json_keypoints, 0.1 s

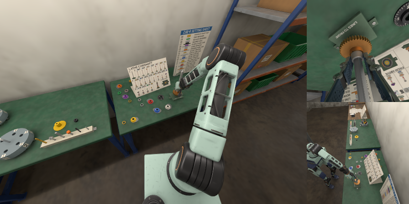R 697 -148 105, 57 -6 -82, 9 100 -1, 29. Base. Camera -5 130 803, 62 -4 -78, -6 -100 0
{"arm": {"points": [628.8, -141.1, 203.7, 695.0, -172.2, 105.5, 699.3, -123.6, 105.1]}, "base": [0.0, 0.0, 0.000]}

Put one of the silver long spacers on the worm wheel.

{"arm": {"points": [628.8, -140.8, 202.8, 693.9, -181.7, 104.3, 700.1, -112.1, 104.3]}}
